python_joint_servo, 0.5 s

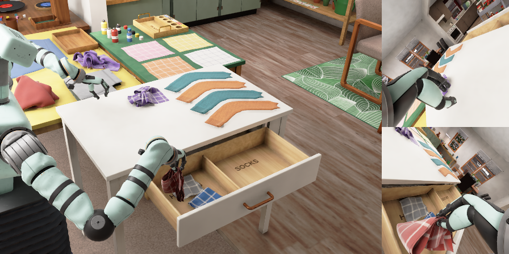R joints 31 60 1 108 -141 85 161, 562 -339 918, 12 6 -99, 93 34 13, 0, tips 14 32 105, 23 41 105, 3 39 105. L joints 80 93 -70 136 59 -57 87, 512 228 961, 25 -7 -96, -93 24 -26, 23, tips 13 -22 105, 18 -57 105, 3 -57 105. Torso joints 188. Base. Camera -34 -1321 1853, 46 70 -55, 84 -54 2
right.servo_j([0.538, 1.047, 0.010, 1.886, -2.467, 1.484, 2.817])
right.gripper.move(0.000)
right.move_thumb(0.014, 0.032, 0.105)
right.move_index(0.023, 0.041, 0.105)
right.move_middle(0.003, 0.039, 0.105)
left.servo_j([1.404, 1.622, -1.230, 2.368, 1.028, -1.001, 1.514])
left.gripper.move(0.023)
left.move_thumb(0.013, -0.022, 0.105)
left.move_index(0.018, -0.057, 0.105)
left.move_middle(0.003, -0.057, 0.105)
torso.move(0.188)
base.move(0.000, 0.000, 0.000)

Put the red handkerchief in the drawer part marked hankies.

right.servo_j([0.661, 1.083, -0.152, 1.783, -2.650, 1.648, 3.014])
right.move_thumb(0.015, 0.050, 0.097)
right.move_index(0.016, 0.029, 0.100)
right.move_middle(0.004, 0.033, 0.102)
left.gripper.move(0.022)
left.move_middle(0.003, -0.058, 0.105)
